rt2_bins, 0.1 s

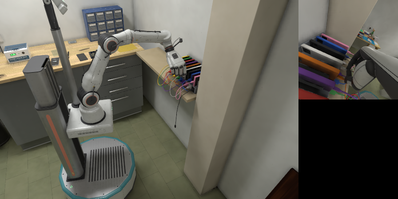R 702 106 984, 19 1 -98, 21 -98 3, 0, tips 22 59 154, 27 74 157, 9 64 89, -14 61 80, -31 59 73. Base. Camera 271 -1059 1728, 13 78 -61, 98 -18 -1

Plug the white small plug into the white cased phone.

0 127 128 128 128 128 128 255 128 122 130 127 134 130 128 127 133 128 126 131 127 128 130 128 128 128
